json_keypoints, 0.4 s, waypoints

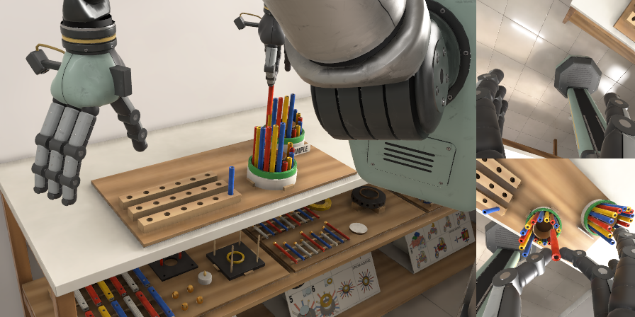R 453 -324 261, 2 -7 -100, 28 -96 7, 7, tips 0 -13 145, 23 80 144, 0 12 146, -23 80 144. L 388 290 324, 0 0 -100, 0 -100 0, 126, tips 0 76 145, 23 -74 147, 0 -74 147, -23 -74 147. Base. Camera -40 701 633, 43 -78 -46, -86 -51 5
{"right": {"points": [450.5, -316.5, 381.0, 449.6, -311.4, 260.3, 457.2, -337.3, 262.2], "thumb": [0.0, -12.9, 144.7], "index": [23.0, 80.0, 144.4], "middle": [0.0, 11.7, 146.3], "ring": [-23.0, 80.2, 143.8]}, "left": {"points": [388.4, 290.0, 443.9, 388.2, 216.8, 324.0, 388.1, 362.9, 323.8], "thumb": [0.0, 75.7, 144.9], "index": [23.0, -74.1, 146.5], "middle": [0.0, -74.1, 146.5], "ring": [-23.0, -74.1, 146.5]}, "base": [0.0, 0.0, 0.000]}

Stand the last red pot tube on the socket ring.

{"right": {"points": [432.5, -349.0, 349.3, 432.0, -347.9, 228.9, 437.6, -367.0, 230.3], "thumb": [0.0, -5.9, 141.7], "index": [23.0, 79.0, 144.7], "middle": [0.0, 0.1, 141.3], "ring": [-23.0, 77.8, 145.2]}, "left": {"points": [388.6, 290.2, 443.7, 388.5, 217.0, 323.8, 388.4, 363.1, 323.6]}, "base": [0.1, 0.1, 0.000]}
